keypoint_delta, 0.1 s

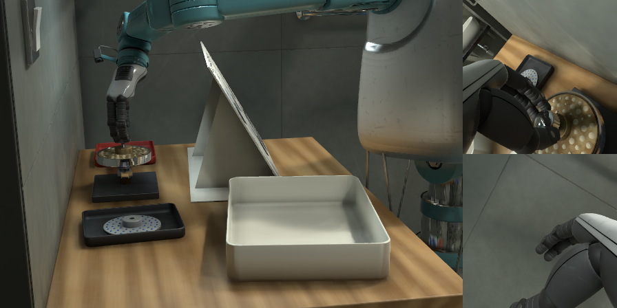R 369 415 1939, -36 84 41, -21 -50 84, 70, tips 15 4 125, 21 89 125, 4 90 125. L -227 345 1450, 0 100 0, 10 0 100, 20, tips 16 -29 124, 22 -65 125, 4 -64 125. Base. Camera 465, -1 26 97, 100 2 0

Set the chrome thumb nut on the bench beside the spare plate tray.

R500500500499498504501502496t500500499i500500500m500500500 L500484496501500483500500513t502483494i499512497m500506498
